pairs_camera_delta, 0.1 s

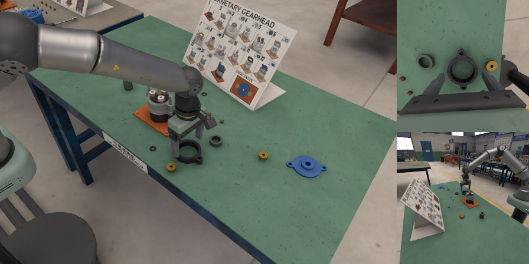R -32 35 874, -3 71 71, -67 51 -54, 90. Base. Camera 1509, 3 -71 -71

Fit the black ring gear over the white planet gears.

position x=+0 y=+1 z=+1 rotation rx=+0.0 ry=+0.2 rz=+0.2 | base forward=+0 left=+0 turn_left=+0.0
